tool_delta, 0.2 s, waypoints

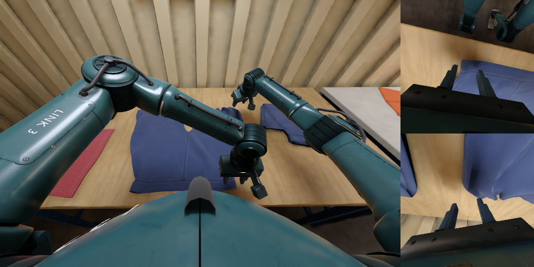R 206 421 598, 0 87 49, -94 17 -31, 45. L 112 437 184, 0 100 0, -100 0 1, 45. Base. Head 0 48. Camera 1290, 0 74 67, 100 0 0

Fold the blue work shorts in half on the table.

R499500501500500498500 L504493502500500500500 B500500500
